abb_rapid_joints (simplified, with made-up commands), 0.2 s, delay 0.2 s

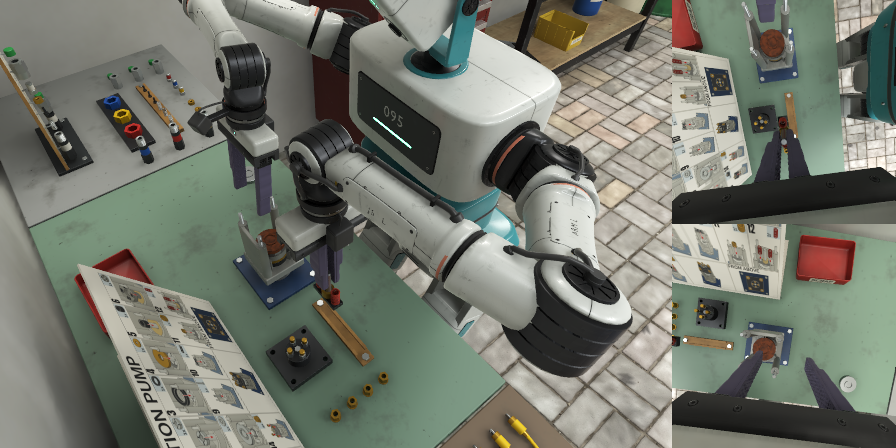R joints 117 40 -98 123 -73 87 -101, 367 -134 196, 11 0 -99, 4 -100 1, 77. L joints 113 35 -92 116 112 -92 -6, 359 110 208, 0 0 -100, -100 -4 0, 11. Torso joints 341. Base. Camera 574 458 815, -36 -54 -76, -82 57 -1
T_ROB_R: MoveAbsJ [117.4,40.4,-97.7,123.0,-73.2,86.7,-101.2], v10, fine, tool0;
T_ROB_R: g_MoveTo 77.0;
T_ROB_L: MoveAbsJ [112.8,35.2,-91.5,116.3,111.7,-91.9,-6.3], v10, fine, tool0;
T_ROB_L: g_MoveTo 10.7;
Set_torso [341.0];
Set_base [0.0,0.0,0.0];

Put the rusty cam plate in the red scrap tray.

T_ROB_R: MoveAbsJ [113.1,31.4,-100.6,123.5,-80.6,80.4,-92.0], v200, fine, tool0;
T_ROB_L: MoveAbsJ [112.5,41.9,-91.9,119.4,111.0,-93.3,-9.8], v150, fine, tool0;
T_ROB_L: g_MoveTo 0.0;
Set_base [-0.1,0.0,0.0];
